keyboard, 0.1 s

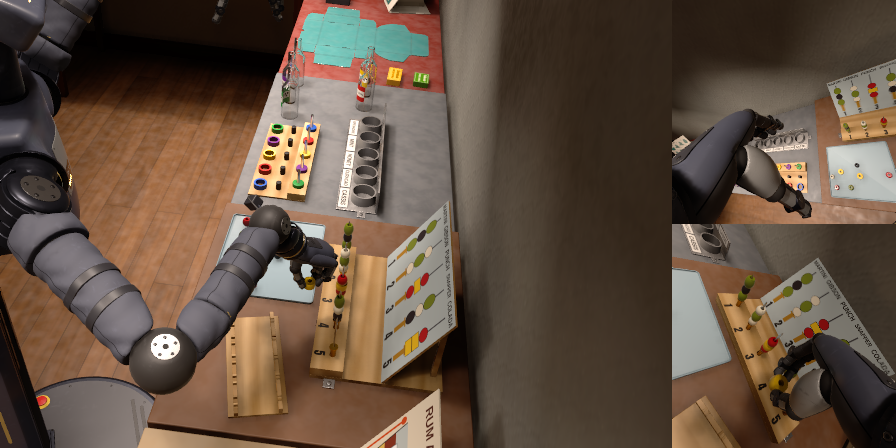R 32 955 969, 0 100 0, 85 0 53, 16, tips 15 30 124, 23 61 125, 6 61 125, -10 42 56, -22 42 51. L -121 524 1229, 0 100 0, -94 0 -33, 96, tips 15 12 123, 21 -106 124, 4 -106 125, -13 -107 122, -28 -104 102. Base. Camera 1977, 6 64 77, 100 -9 0

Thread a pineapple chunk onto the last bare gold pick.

R> d13 r1 s18 x15
